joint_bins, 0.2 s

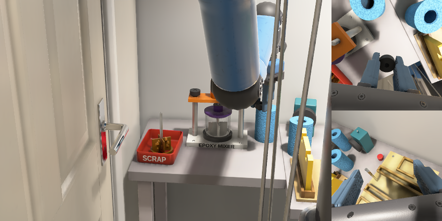R joints 19 6 103 42 -79 125, 580 -234 196, 60 49 -63, 63 -78 -1, 94. L joints -12 21 87 0 -108 150, 548 120 139, 0 0 -100, -67 -74 0, 27. Torso joints 816. Base. Camera -775 181 666, 91 13 -38, 13 -99 -1

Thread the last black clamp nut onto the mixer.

128 128 129 128 128 128 255 138 146 116 128 122 151 4 128 128 128 128
